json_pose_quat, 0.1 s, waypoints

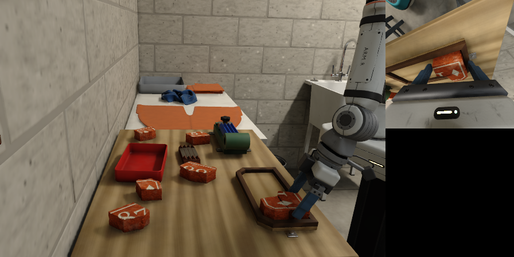R 503 139 46, 32 -26 -91, 62 79 -1, 90. Base. Camera 1018 586 436, -44 -84 -32, -89 45 3
{"arm": {"position": [0.503, 0.139, 0.046], "rotation": [0.197, 0.319, 0.924, -0.072], "gripper": 0.090}, "base": [0.000, 0.000, 0.000]}

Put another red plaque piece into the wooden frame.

{"arm": {"position": [0.503, 0.132, 0.079], "rotation": [0.196, 0.315, 0.926, -0.071]}, "base": [-0.001, 0.000, 0.000]}
